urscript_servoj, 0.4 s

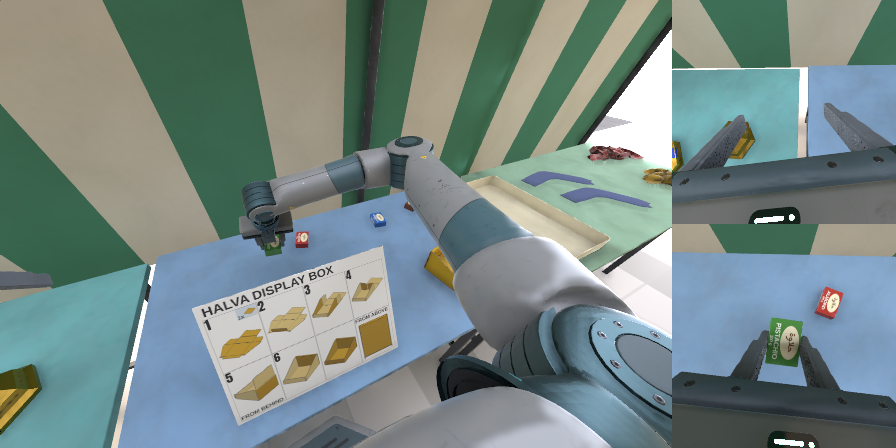R joints 88 26 -98 108 -119 81 97, 656 -83 145, 40 -3 -91, -19 -98 -5, 50. L joints 69 73 -54 132 -119 86 60, 584 405 313, 64 7 -76, 11 -99 0, 128. Torso joints 738. Base. Head -27 42. Camera 130 -37 670, 66 -34 -67, -46 -89 0
servoj([1.5352, 0.4596, -1.7146, 1.8793, -2.0756, 1.4166, 1.6965]) # right
rq_move(156) # right
servoj([1.2016, 1.2795, -0.9377, 2.3102, -2.0832, 1.5059, 1.0491]) # left
rq_move(0) # left
set_torso([0.738])
set_base([0.000, 0.000, 0.0000])
set_head([-0.4789, 0.7303])

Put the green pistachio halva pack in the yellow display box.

servoj([1.5480, 0.6759, -1.7406, 2.0824, -2.0997, 1.3765, 1.6587]) # right
rq_move(166) # right
servoj([1.1970, 1.2774, -0.9267, 2.3088, -2.0807, 1.5120, 1.0457]) # left
set_torso([0.736])
set_base([0.000, 0.000, 0.0001])
